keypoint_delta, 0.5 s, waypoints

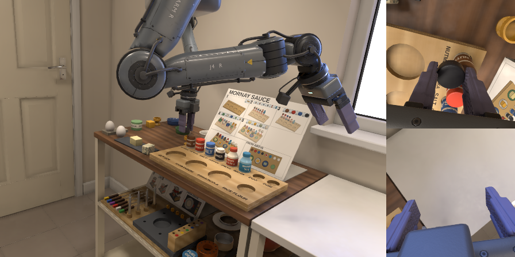R 370 158 717, 61 79 9, 25 -9 -96, 94. L 0 341 1189, 1 100 0, 67 0 75, 36. Base. Camera 453, 2 27 96, 100 -9 0

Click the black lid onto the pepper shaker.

R500500500 L600497425490501491506501509 B500500500
